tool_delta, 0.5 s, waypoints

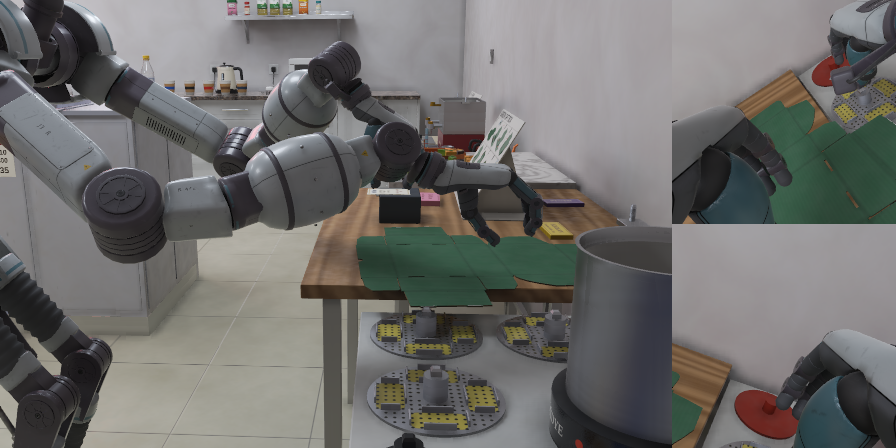R 304 303 1143, 48 88 8, 86 -45 -23, 44, tips 21 26 153, 30 90 155, 6 90 155. L 112 250 1344, 0 100 0, -100 0 5, 43, tips 22 -26 153, 30 -90 155, 6 -90 155. Base. Camera 492, 0 25 97, 100 1 0

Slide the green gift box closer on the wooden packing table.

R516503501500501499499t500500500i500500500m500500500 L500500500500500500499t500500500i500500500m500500500 B500500500
